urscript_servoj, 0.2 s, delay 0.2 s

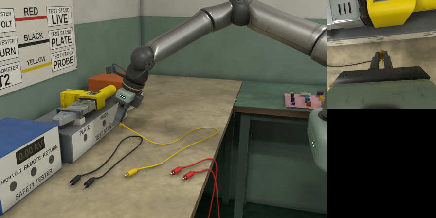R joints -153 -67 -121 84 -80 48 54, 724 81 59, 39 4 -92, 2 -100 -4, 13. Torso joints 481. Base. Camera 280 1060 439, 27 -91 -30, -96 -29 0
servoj([-2.6678, -1.1709, -2.1093, 1.4631, -1.3976, 0.8302, 0.9392])
rq_move(226)
set_torso([0.481])
set_base([0.000, 0.000, 0.0000])

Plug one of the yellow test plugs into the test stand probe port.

servoj([-2.6732, -1.1757, -2.1095, 1.4511, -1.3967, 0.8313, 0.9313])
rq_move(255)
